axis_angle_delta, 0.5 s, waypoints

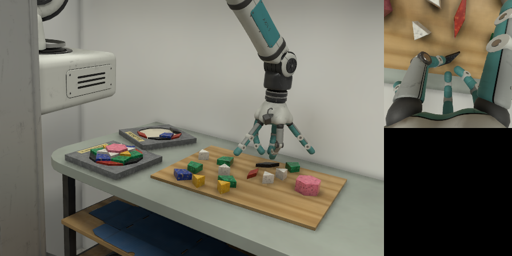R 641 -311 54, 0 0 -100, 80 60 0, 27, tips 0 -22 146, 112 -37 130, 13 17 146, -13 18 147, -113 -37 129. Base. Camera -445 -509 416, 89 36 -27, 39 -92 7

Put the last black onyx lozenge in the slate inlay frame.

position: 0.0 0.0 -3.0; rotation: 0.41 -0.91 0.06 0.1; gripper: 1.5; thumb: 0.0 0.7 0.1; index: 0.0 0.0 0.0; middle: -0.4 -0.5 0.1; ring: 0.5 -0.6 0.0; little: 0.0 0.0 0.0
base: 0.0 0.0 0.0
